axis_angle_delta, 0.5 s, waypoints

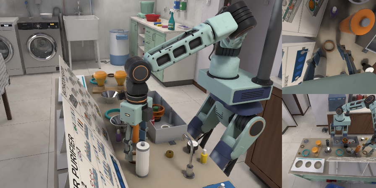R 555 282 862, 1 0 -100, -79 -61 0, 64. Base. Camera 754 910 1361, -29 -86 -41, -95 31 2

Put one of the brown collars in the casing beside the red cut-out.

position: 0.0 -0.1 -1.9
base: 0.0 0.0 0.0
